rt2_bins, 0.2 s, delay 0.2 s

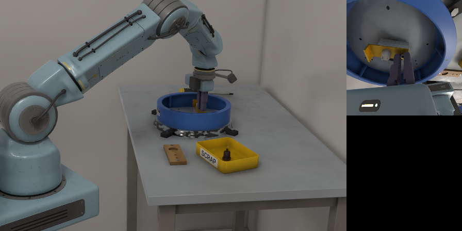R 687 77 66, -1 0 -100, -19 -98 1, 7. Camera -506 -1114 609, 63 70 -32, 75 -66 3

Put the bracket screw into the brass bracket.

0 127 129 128 128 128 63 255
